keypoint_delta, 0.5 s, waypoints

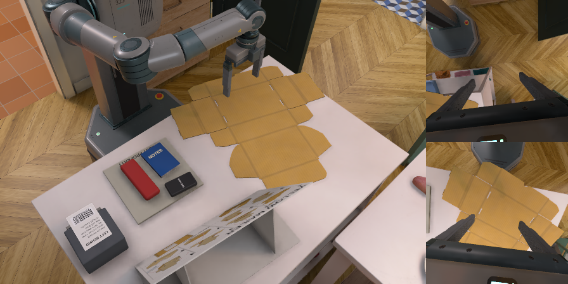R 119 896 921, 0 100 0, 73 0 69, 128. L 248 858 1372, 0 100 0, 73 0 69, 128. Base. Camera 1021, 2 80 60, 100 -3 0

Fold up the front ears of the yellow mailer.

R499500499500501500500500500 L499499499501500500501501500 B494529503
